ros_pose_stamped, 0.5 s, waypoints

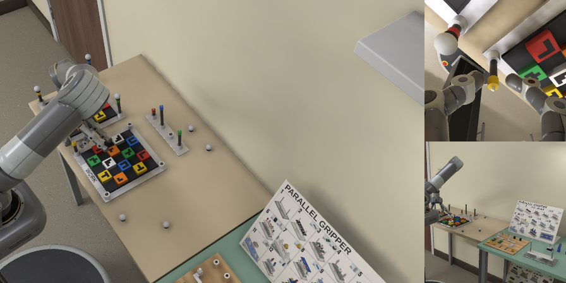R 398 185 82, -18 -18 -97, 66 -75 2, 28, tips 0 -27 176, 30 116 164, 0 24 178, -30 123 159. Base. Camera 18 -880 1476, 43 43 -79, 75 -66 5
pose: {position: {x: 0.3979, y: 0.1848, z: 0.0820}, orientation: {x: 0.929, y: 0.347, z: -0.118, w: 0.053}}
gripper: {position: 0.0275}
thumb: {thumb_x: 0.0000, thumb_y: -0.0266, thumb_z: 0.1759}
index: {index_x: 0.0303, index_y: 0.1163, index_z: 0.1642}
middle: {middle_x: 0.0000, middle_y: 0.0242, middle_z: 0.1784}
ring: {ring_x: -0.0303, ring_y: 0.1227, ring_z: 0.1588}
base: {forward: 0.0000, left: 0.0000, turn_left: 0.000}

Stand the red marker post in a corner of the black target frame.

pose: {position: {x: 0.4330, y: 0.1811, z: 0.1524}, orientation: {x: 0.929, y: 0.347, z: -0.117, w: 0.053}}
gripper: {position: 0.0281}
thumb: {thumb_x: 0.0000, thumb_y: -0.0277, thumb_z: 0.1757}
index: {index_x: 0.0303, index_y: 0.1215, index_z: 0.1591}
middle: {middle_x: 0.0000, middle_y: 0.0244, middle_z: 0.1783}
ring: {ring_x: -0.0303, ring_y: 0.1247, ring_z: 0.1567}
base: {forward: 0.0003, left: 0.0000, turn_left: 0.000}
